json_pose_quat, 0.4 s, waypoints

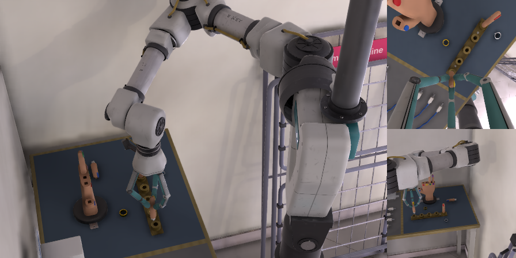R 385 -148 107, 0 0 -100, -92 -39 0, 10, tips 0 -11 199, 10 5 199, -10 6 199. Base. Camera 202 904 1357, 5 -73 -68, -100 -7 0
{"arm": {"position": [0.385, -0.148, 0.107], "rotation": [0.002, -0.834, 0.552, 0.000], "gripper": 0.010, "thumb": [0.000, -0.011, 0.199], "index": [0.010, 0.005, 0.199], "middle": [-0.010, 0.006, 0.199]}, "base": [0.000, 0.000, 0.000]}

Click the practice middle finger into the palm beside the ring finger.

{"arm": {"position": [0.465, -0.165, 0.182], "rotation": [0.000, -0.757, 0.653, -0.001], "gripper": 0.000, "thumb": [0.000, -0.001, 0.196], "index": [-0.002, -0.001, 0.194], "middle": [0.002, -0.001, 0.194]}}
